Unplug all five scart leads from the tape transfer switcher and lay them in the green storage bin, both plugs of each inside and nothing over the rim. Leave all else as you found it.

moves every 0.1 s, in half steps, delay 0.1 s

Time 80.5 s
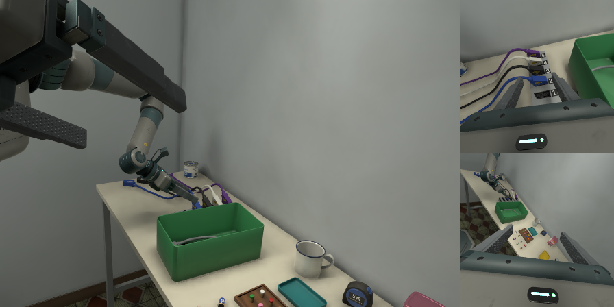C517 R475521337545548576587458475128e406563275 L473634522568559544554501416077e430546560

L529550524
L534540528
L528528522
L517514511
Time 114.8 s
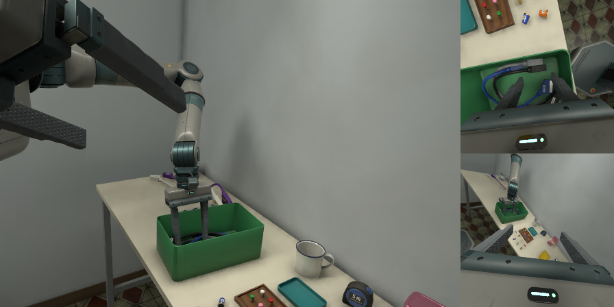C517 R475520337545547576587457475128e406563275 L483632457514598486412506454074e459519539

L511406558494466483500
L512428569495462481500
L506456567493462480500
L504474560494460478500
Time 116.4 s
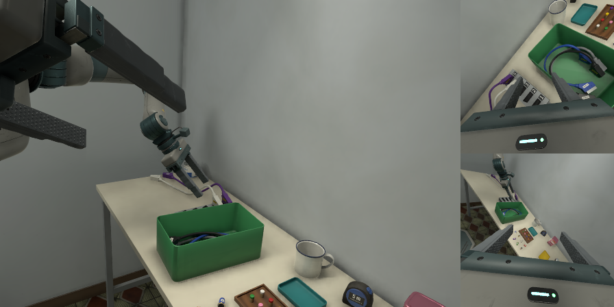C517 R474520337545547576587457475128e406563275 L486613504562578508489519402077e418525571

L494496575495462479500
L493496572494460478500e490502503
L496500565494460478500
L499508558494460478500
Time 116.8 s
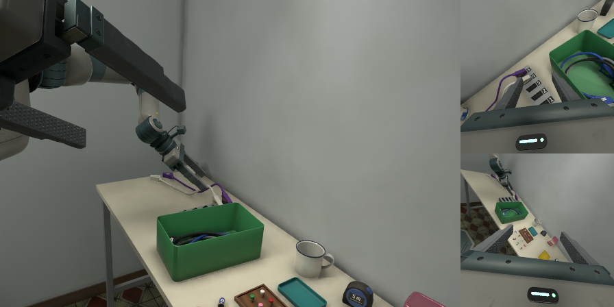C517 R474520337545547576587457475128e406563275 L485613519569569523518514403077e412525573

L503534557495462479500
L506562561495464481500
L512592552495466481500
L517606539494466483500
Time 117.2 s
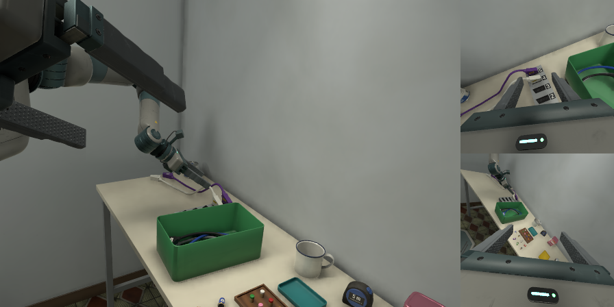C517 R474520337545547576587457475128e406563275 L486620529570561536541507409077e419531570

L522600526495472485500
L527584524498478488500
L535564527
L538550530e528520477
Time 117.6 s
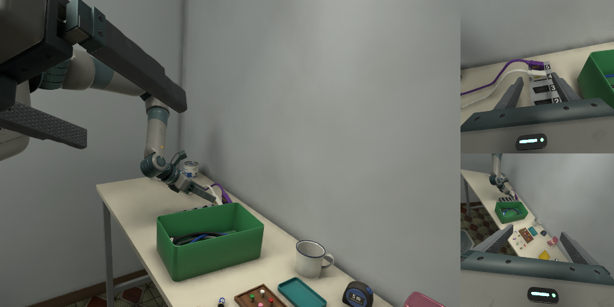C517 R475520337545548576587458476128e406563275 L491637535569556546556500417077e429541562

L538538530
R496498500 L535530527
L524518516
hold
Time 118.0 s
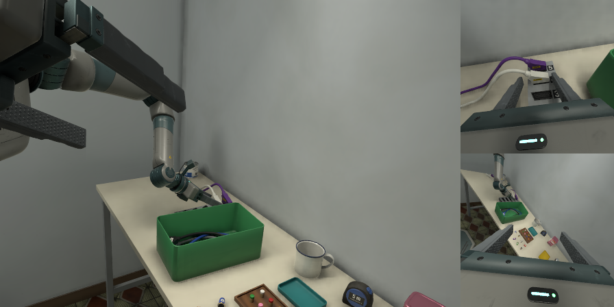C517 R474520337545547576587457475128e406563275 L497644540569555547557500418077e432543560

hold
L498496499500500500460
L498496499500500500460
L498498499500500500460
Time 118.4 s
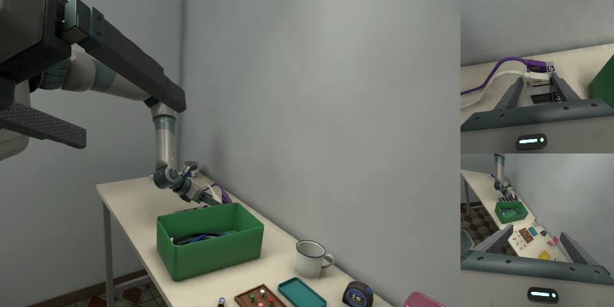C517 R474520337545547576587457475128e406563275 L499645540569556547556500417056e432543559

L495498502500500500490
L495496502500500500490
L495490502500500500490
L495484502
L493476502
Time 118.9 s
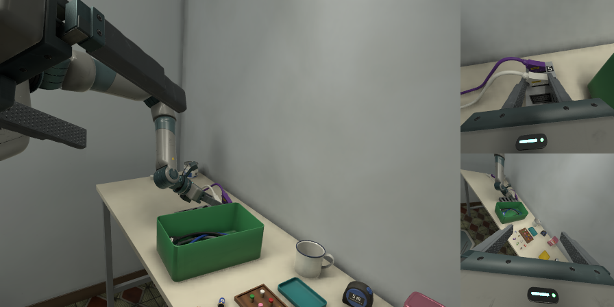C517 R475520337545548576587458475128e406563275 L499645539569556546556500417055e432542560

L493468502
L491460501
L491454501
R491498494 L491464501
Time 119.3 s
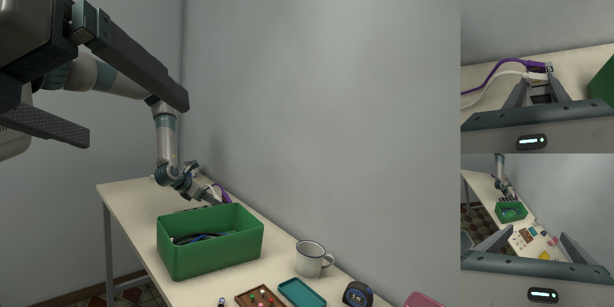C517 R475520338544548576587458476128e406563275 L498641540568557546556499417055e430540562

L498488499
hold
hold
hold
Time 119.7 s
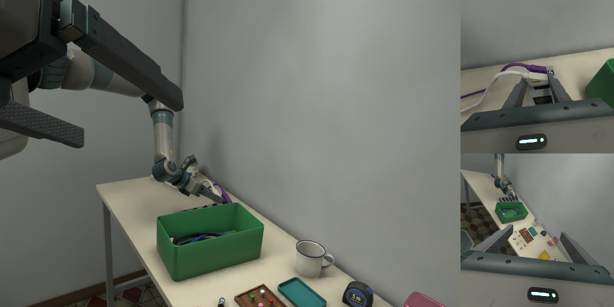C517 R474520337545547576587457475128e406563275 L498639540569556547556500417055e429540562

L496496499
hold
L496496499
L497496497
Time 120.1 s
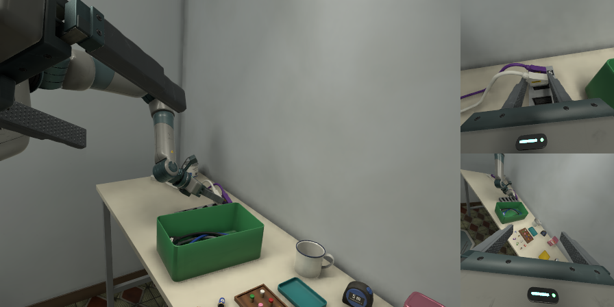C517 R474520337545547576587457475128e406563275 L498639540569556547556500417055e429540562

L497496497
hold
hold
hold
